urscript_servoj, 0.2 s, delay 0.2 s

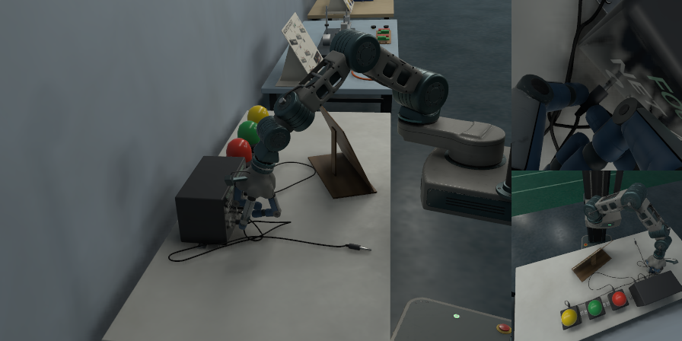R joints 9 -64 49 85 13 29 118, 573 372 50, 31 12 -94, 35 -94 -1, 4, tips 0 -25 158, -24 0 99, 0 -1 147, -21 0 125. Torso joints 590. Base. Camera -118 1488 833, 45 -78 -44, -88 -47 -6
servoj([0.1508, -1.1242, 0.8517, 1.4821, 0.2193, 0.5089, 2.0525])
rq_move(248)
set_thumb([0.000, -0.025, 0.158])
set_index([-0.024, 0.000, 0.099])
set_middle([0.000, -0.001, 0.147])
set_ring([-0.021, 0.000, 0.125])
set_torso([0.590])
set_base([0.000, 0.000, 0.0000])

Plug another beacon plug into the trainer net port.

servoj([0.1536, -1.1289, 0.8534, 1.4856, 0.2301, 0.4914, 2.0508])
rq_move(255)
set_thumb([0.000, -0.018, 0.154])
set_middle([0.000, -0.007, 0.143])
set_ring([-0.020, 0.000, 0.125])
set_base([0.000, 0.000, -0.0006])
